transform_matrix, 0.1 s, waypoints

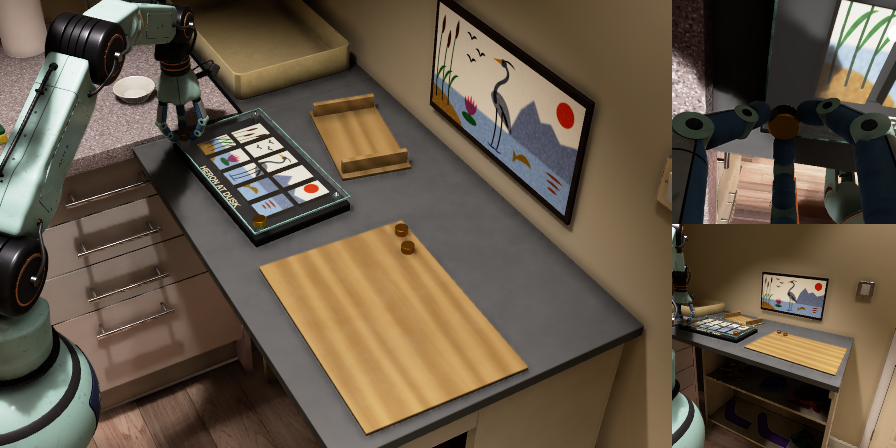R 373 509 53, -1 -1 -100, -18 -98 1, 24, tips 0 -20 146, 18 10 146, -17 10 146. Base. Camera 72 -1130 1171, 28 71 -64, 93 -37 0
matrix: 0.984 -0.177 -0.007 0.373 -0.177 -0.984 -0.006 0.509 -0.006 0.007 -1.000 0.053; gripper: 0.024; thumb: 0.000 -0.020 0.146; index: 0.018 0.010 0.146; middle: -0.017 0.010 0.146
base: 0.000 0.000 0.000

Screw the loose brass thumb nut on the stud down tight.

matrix: 0.792 0.610 -0.007 0.374 0.610 -0.793 -0.011 0.509 -0.012 0.005 -1.000 0.053; gripper: 0.028; thumb: 0.000 -0.021 0.146; index: 0.019 0.011 0.146; middle: -0.019 0.011 0.146
